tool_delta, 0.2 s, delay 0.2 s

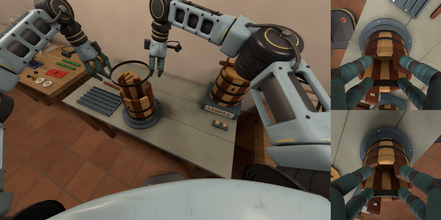R -48 312 439, -20 98 -2, 11 0 -99, 36, tips 18 -26 131, 19 26 131, -19 26 131, -19 -26 131. L -270 312 417, 20 98 2, -11 0 99, 35, tips 19 26 131, 19 -26 131, -19 -26 131, -19 26 132. Base. Head -9 55. Camera 634, 0 82 57, 100 0 0

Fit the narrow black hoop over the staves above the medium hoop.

R500500514500499499501t500500500i500500500m500499499r500503500 L500500514500500500499t500500500i500500500m500503499r500499499 B500500500
